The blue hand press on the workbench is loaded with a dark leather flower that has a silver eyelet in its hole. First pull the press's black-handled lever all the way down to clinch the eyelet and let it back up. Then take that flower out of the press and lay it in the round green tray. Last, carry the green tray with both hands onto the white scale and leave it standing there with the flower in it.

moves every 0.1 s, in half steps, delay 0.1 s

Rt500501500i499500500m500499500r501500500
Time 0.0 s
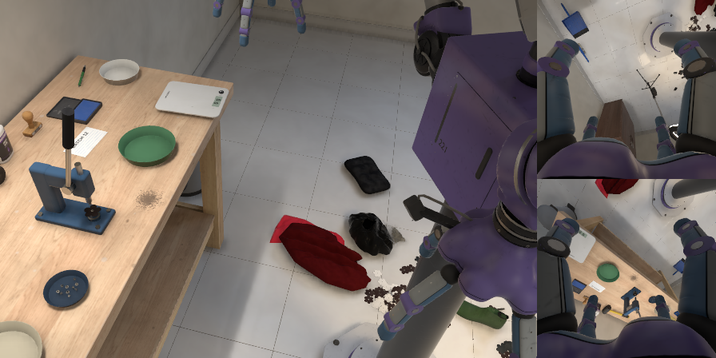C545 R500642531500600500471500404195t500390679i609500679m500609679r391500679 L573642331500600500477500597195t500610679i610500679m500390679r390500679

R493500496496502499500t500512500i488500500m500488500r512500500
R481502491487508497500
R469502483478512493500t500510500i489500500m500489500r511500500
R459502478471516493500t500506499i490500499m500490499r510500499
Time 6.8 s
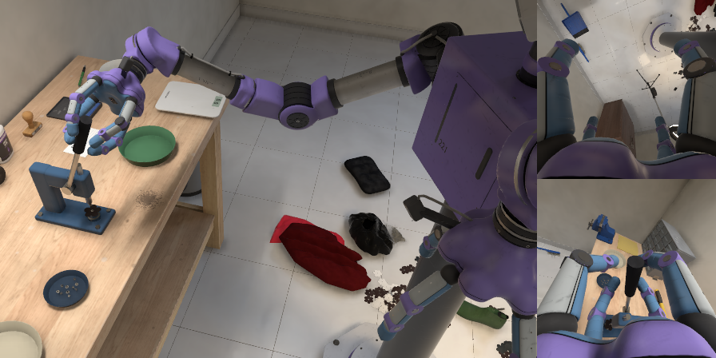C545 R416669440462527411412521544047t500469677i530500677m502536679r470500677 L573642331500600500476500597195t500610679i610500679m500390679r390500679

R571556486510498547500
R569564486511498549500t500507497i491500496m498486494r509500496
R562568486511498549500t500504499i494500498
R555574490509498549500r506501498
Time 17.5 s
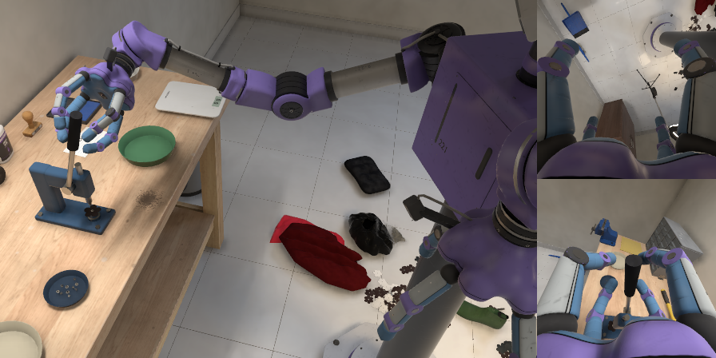C545 R406665443470529409419542540059t500461678i539500679m498540679r461500679 L573642331500600500477500597195t500610679i610500679m500390679r390500679

R481490515499502488500
R496488526500502494500m501497499
R506486540m502501501
R512486544m502503501
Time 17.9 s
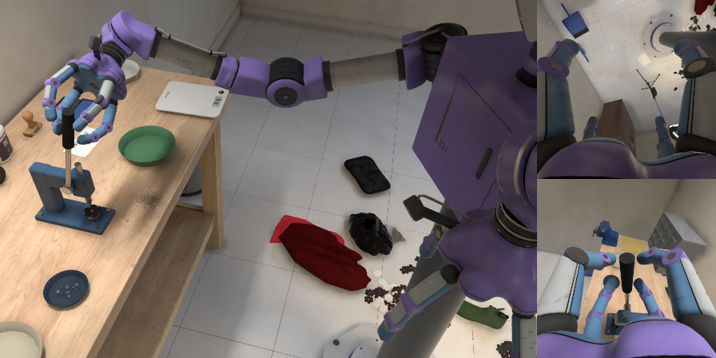C545 R404662448471530409422547540055t500461678i539500679m499536678r461500679 L573642331500600500477500597195t500610679i610500679m500390679r390500679

R510492530
hold
hold
hold
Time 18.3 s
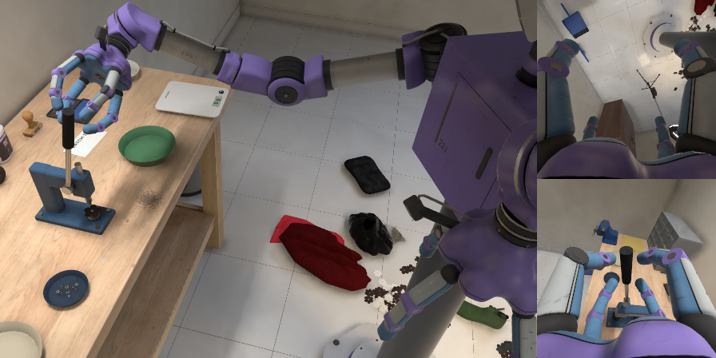C545 R406661452471530409422547541057t500461678i539500679m500538679r461500679 L573642331500600500476500597195t500610679i610500679m500390679r390500679

hold
R497486472507500502500t500511500i488500500m500488500r512500500
R495474441514500507500
R495464412523500510500t500511501i487500500m500487500r513500500
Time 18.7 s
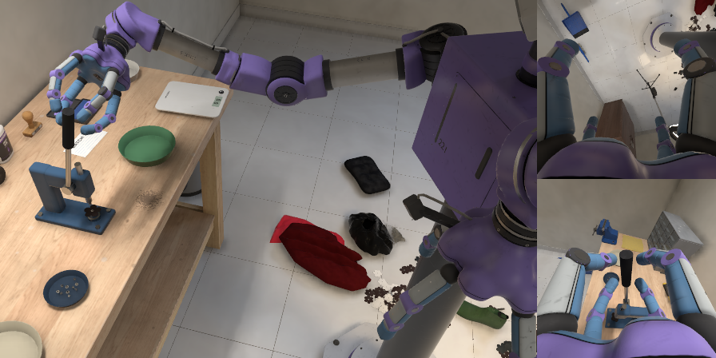C545 R405658446471534411421544542042t500469679i532500680m500531679r468500679 L573642331500600500477500597195t500610679i610500679m500390679r390500679

R496464400530502513500t500501500i496500499m500497499r503500499
R501468388540506516500t500504498i493500497m500493497r507500497
R504478383547510521500t500505498i493500497m500493497r507500497
R507500395549514522500t500504501i497500501m500496501r504500501
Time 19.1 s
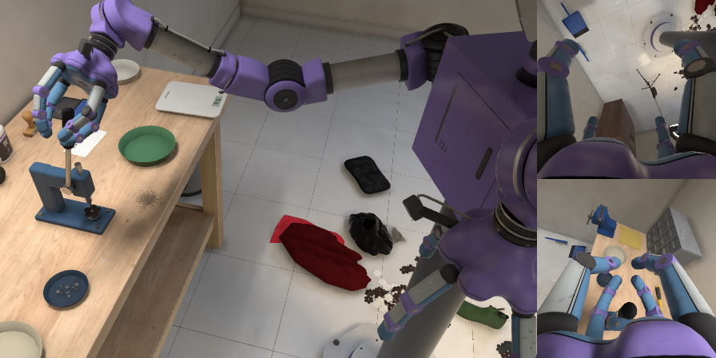C545 R405653424463552423418521554028t500475677i523500677m500523677r477500677 L573642331500600500477500597195t500610679i610500679m500390679r390500679

R511528414547520523500
R513564447545526523500t500499500i500500501m500501500r499500500
R518594475543530522500t500504498i493500497m500494497r506500497
R522614505536530517500t500501500i499500500m500501500r500500501
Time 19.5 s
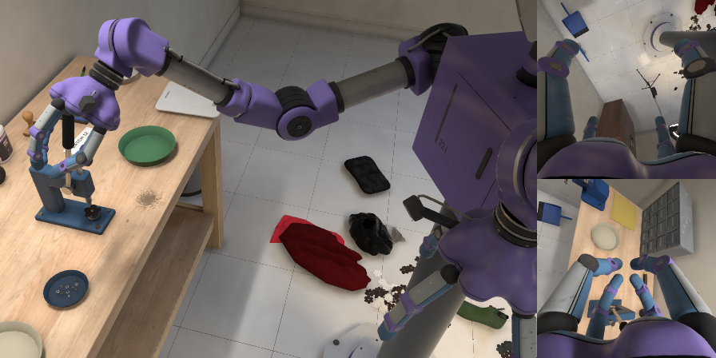C545 R407665412443566451428488568024t500477678i521500678m500521677r479500677 L573642331500600500477500597195t500610679i610500679m500390679r390500679

R524622527531530515500t500501501i501500501r499500502
R524624545525528510500m500503502r497500502
R524622552521526509500
R524620560519526508500i501500500
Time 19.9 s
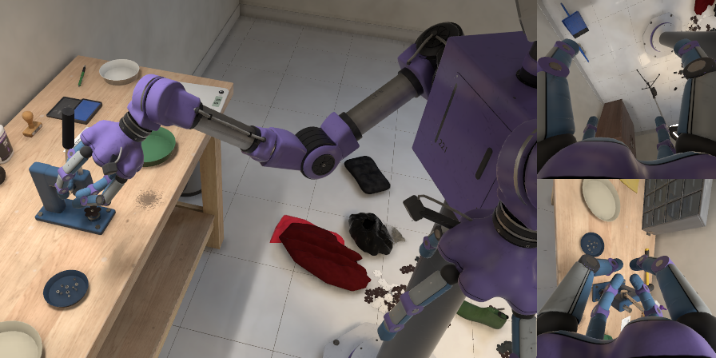C545 R411690421430567476444470577025t500478679i522500679m500522679r478500679 L573642331500600500477500597195t500610679i610500679m500390679r390500679

R523618564519528508500
R518614568519528509500
R512614569519526509500
R504610569518524512500
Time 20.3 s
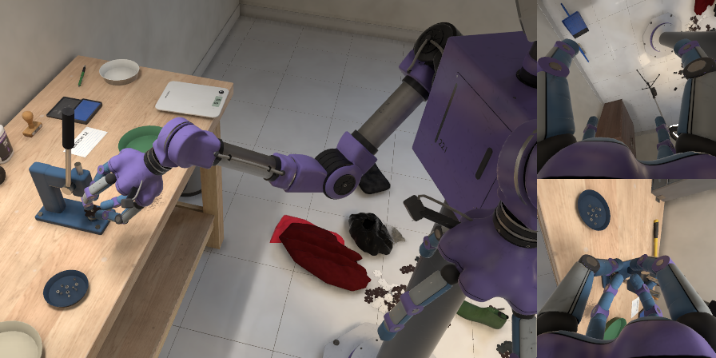C545 R414713436424565498461456581025t500478679i522500679m500522679r478500679 L573642331500600500476500597195t500610679i610500679m500390679r390500679

R496602565518522514500
R490588554518516514500
R487574545516512512500
R488560532511508510500
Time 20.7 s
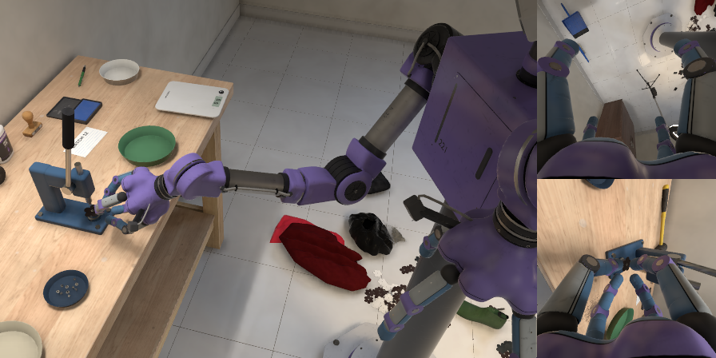C545 R412731448419556515476444579025t500478679i522500679m500522679r478500679 L573642331500600500477500597195t500610679i610500679m500390679r390500679

R492546523508504508500
R495526514
hold
hold
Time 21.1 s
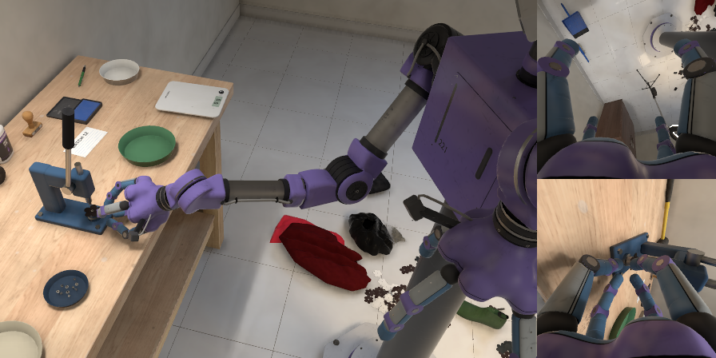C545 R411737451417553518479440577025t500478679i522500679m500522679r478500679 L573642331500600500477500597195t500610679i610500679m500390679r390500679

hold
R495502503
R489504507
R484504508
R481504507
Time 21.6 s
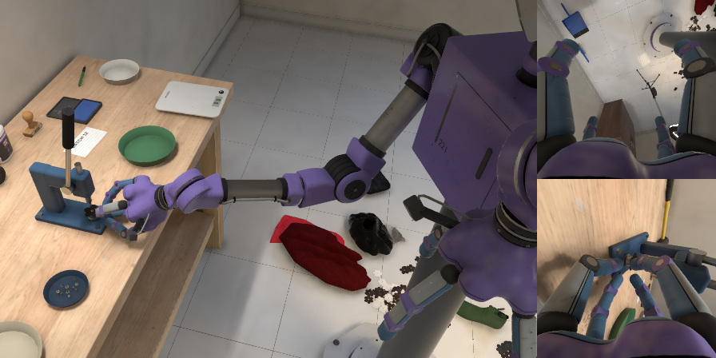C545 R409738452417553519479440577025t500478679i522500679m500522679r478500679 L573642331500600500477500597195t500610679i610500679m500390679r390500679

R479504508
R479506508
R479504506
R482504503
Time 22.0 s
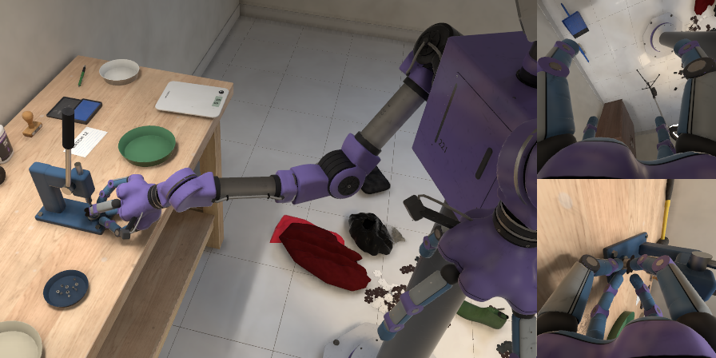C545 R405739453417553519479440577025t500478679i522500679m500522679r478500679 L573642331500600500477500597195t500610679i610500679m500390679r390500679

R486502502
R488502501
hold
hold
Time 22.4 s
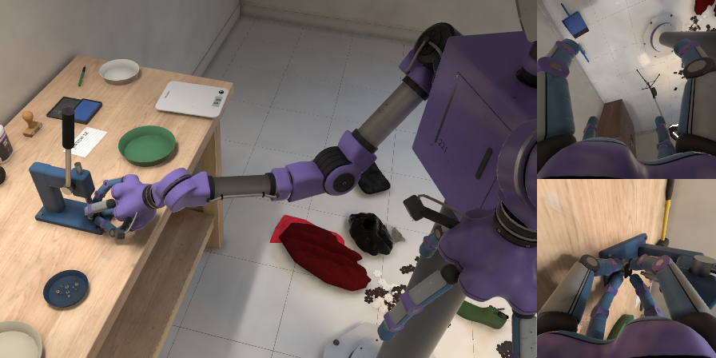C545 R402739454417553518479440577025t500478679i522500679m500522679r478500679 L573642331500600500477500597195t500610679i610500679m500390679r390500679

hold
Rt500505500i495500500m500495500r505500500
hold
Rt500506500i495500500m500495500r506500500
Rt500506500i494500500m500494500r501500500
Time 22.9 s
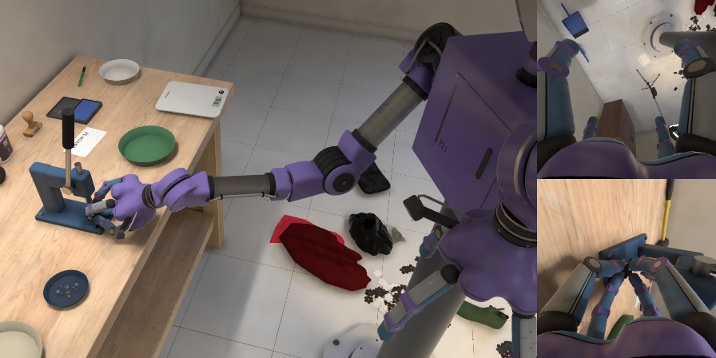C545 R402739454417553519479440577015t500483679i518500679m500518679r481500680 L573642331500600500477500597195t500610679i610500679m500390679r390500679

Rt500505500i494500500m500494500r500500499
Rt500506500i494500500m500494500r500500499
Rt500502499i497500498m500497498r505500498
Rt500504497i494499496m499495496r508500497
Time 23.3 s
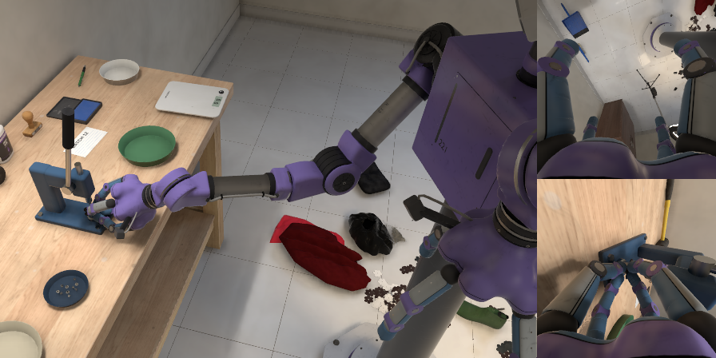C545 R402739454417553518479440577007t500487680i514501680m501514680r480500679 L573642331500600500477500597195t500610679i610500679m500390679r390500679

Rt500503497i495499496
hold
hold
Rm500497499
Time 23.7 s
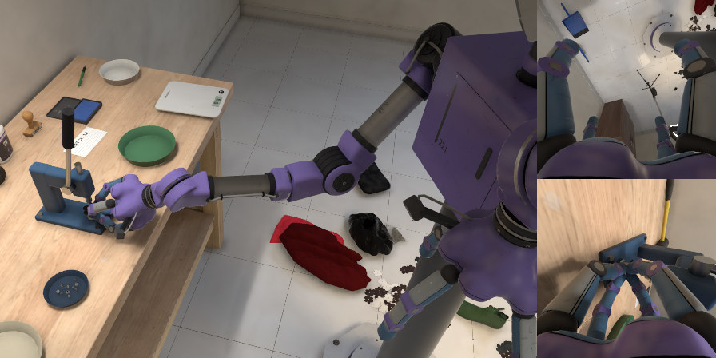C545 R402739454417553518479440577004t500489678i512500678m500512678r486500678 L573642331500600500477500597195t500610679i610500679m500390679r390500679

hold
hold
hold
Rm500497498
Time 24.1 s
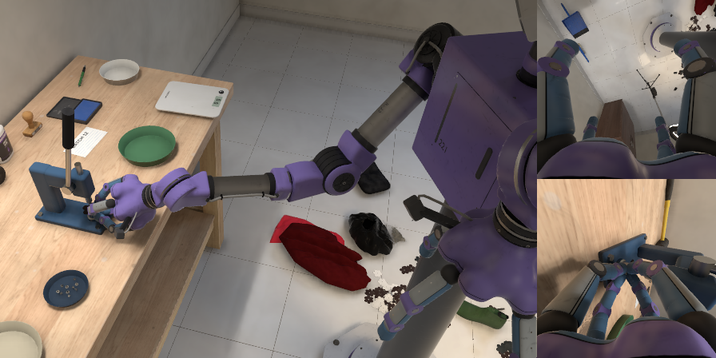C545 R402739454417553518479440577004t500488678i512500678m500512677r486500677 L573642331500600500477500597195t500610679i610500679m500390679r390500679

Rt500502499i496500498m500496498r503500498
Rr504500498
Rt500501499i497499498m500497498r502500499
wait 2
Rt500503501i497500501m500502501r502500501
hold
Rt500504501m500502501r503500501
Rt500500499i494499499r499500500
Rt500503498i495499497m500497498r504500498
